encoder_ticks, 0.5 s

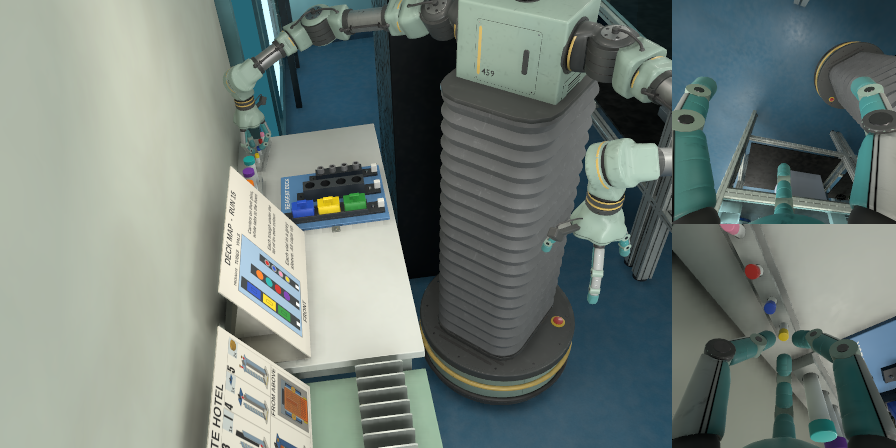R joints 54 76 -74 56 117 -82 -74, 371 -693 82, 0 -1 -100, 25 97 -1, 22, tips 0 -19 147, 16 9 147, -16 10 146. L joints 83 65 -75 105 -133 124 -93, 455 381 270, 0 0 -100, 0 -100 0, 142, tips 0 82 147, 71 -41 147, -71 -41 147. Torso joints 512. Base. Camera 1297 593 1136, -51 -53 -67, -65 75 -11
2664,2918,1201,2690,3383,1117,1207,22,0,-19,147,16,9,147,-16,10,146,2995,2786,1197,3244,530,3453,989,142,0,82,147,71,-41,147,-71,-41,147,512,0,0,2048

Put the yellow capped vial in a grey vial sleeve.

2629,2886,1205,2638,3387,1161,1166,22,0,-19,147,17,9,146,-17,10,146,2995,2786,1197,3245,530,3453,990,142,0,82,147,71,-41,147,-71,-41,147,512,0,0,2048
